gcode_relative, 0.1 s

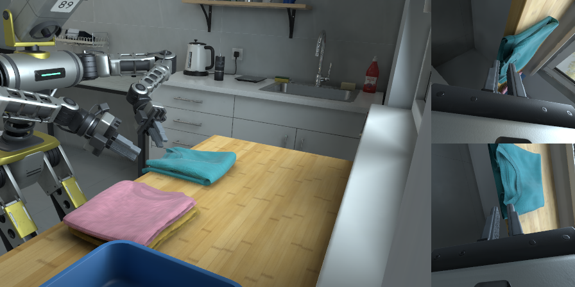R 479 -74 33, 74 42 -53, 58 0 81, 15. L 482 62 32, 73 -43 -53, 59 0 81, 15. Base. Camera 1053 -855 386, -37 87 -31, 91 41 6

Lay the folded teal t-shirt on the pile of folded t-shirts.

T1 G91 G1 X0.8 Y-2.5 Z0.1 A-0.2 B0.7 C-0.5 S55.0
T2 G91 G1 X0.6 Y2.1 Z0.0 A0.2 B0.4 C0.5 S55.0
